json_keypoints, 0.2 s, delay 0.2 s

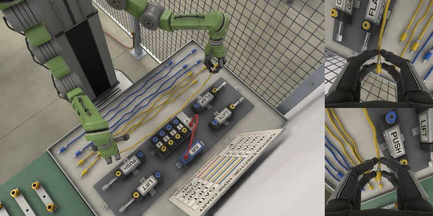R 563 -262 95, 10 -1 -100, 92 -39 9, 1, tips 18 -8 148, 18 9 148, -18 12 146, -18 -13 146. L 558 360 101, 29 -11 -95, -91 -33 -24, 2, tips 19 9 147, 18 -9 147, -18 -12 146, -18 13 146. Base. Camera 881 -294 1159, -29 28 -91, 67 74 1
{"right": {"points": [551.2, -260.3, 214.4, 553.1, -257.5, 94.0, 572.3, -265.6, 96.0], "thumb": [18.3, -7.9, 147.7], "index": [18.4, 9.0, 147.7], "middle": [-18.4, 12.1, 146.3], "ring": [-18.4, -12.7, 145.8]}, "left": {"points": [524.2, 373.3, 215.2, 548.6, 356.7, 98.4, 568.3, 363.8, 103.5], "thumb": [18.5, 8.7, 147.1], "index": [18.4, -8.8, 147.4], "middle": [-18.4, -11.6, 145.9], "ring": [-18.4, 13.1, 145.8]}, "base": [0.0, 0.0, 0.000]}

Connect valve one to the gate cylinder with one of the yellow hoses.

{"right": {"points": [553.7, -248.9, 239.5, 568.0, -247.0, 120.0, 583.2, -259.5, 123.3], "thumb": [18.3, 6.7, 140.8], "index": [18.4, -11.6, 137.7], "middle": [-18.4, -3.9, 139.3], "ring": [-18.4, 2.8, 139.1]}, "left": {"points": [509.3, 381.2, 233.5, 562.4, 353.6, 129.0, 577.9, 364.1, 135.9], "thumb": [18.5, -4.6, 141.2], "index": [18.4, 11.0, 137.5], "middle": [-18.4, 4.3, 139.4], "ring": [-18.4, -2.7, 139.2]}, "base": [0.1, 0.0, 0.000]}
